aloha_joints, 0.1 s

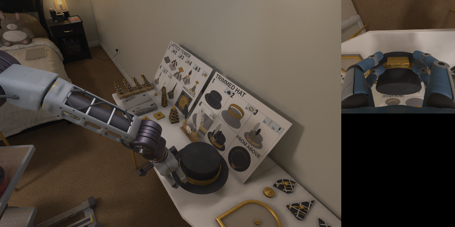R joints 7 42 82 17 39 -133, 1030 -37 111, 32 15 -94, -42 91 0, 64, tips 18 -40 147, 18 41 147, -18 41 147, -18 -40 146. Torso joints 334. Base. Camera 989 -468 764, 5 76 -65, 100 -8 -1
[0.116, 0.731, 1.432, 0.298, 0.688, -2.318, 0.51, 0.018, -0.040, 0.147, 0.018, 0.041, 0.147, -0.018, 0.041, 0.147, -0.018, -0.040, 0.146, 0.334, 0.000, 0.000, 0.000]

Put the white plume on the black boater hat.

[0.110, 0.673, 1.501, 0.298, 0.680, -2.314, 0.35, 0.018, -0.029, 0.147, 0.018, 0.029, 0.147, -0.018, 0.029, 0.147, -0.018, -0.029, 0.146, 0.334, 0.000, 0.000, 0.000]
